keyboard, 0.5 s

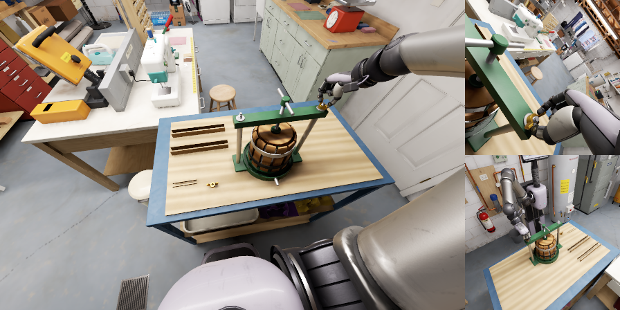R 291 320 419, 0 100 0, -30 0 96, 8, tips 10 26 103, 14 57 104, 6 37 56, -8 34 51. Base. Head -10 56. Camera 1487, 0 83 56, 100 0 0

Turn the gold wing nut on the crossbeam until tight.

> r22 q6 z3 thumb 0 -9 2 index -1 7 2 middle 0 -1 6 ring 0 -1 4
